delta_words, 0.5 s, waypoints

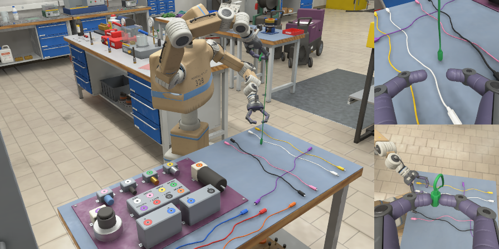R 325 433 1543, 48 77 42, 66 0 -75, 7, tips 0 -14 130, 0 10 131. L 356 824 1654, 7 51 -86, -100 -1 -9, 26, tips 0 21 130, 0 -21 131. Base. Camera 906, -2 44 90, 100 4 0

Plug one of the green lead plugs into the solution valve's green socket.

R near 2 close 7t500511493i500481487 L left 2 down 66 near 91 tipaway 6 tipleft 1 open 1t500500500i500500500 B500500500
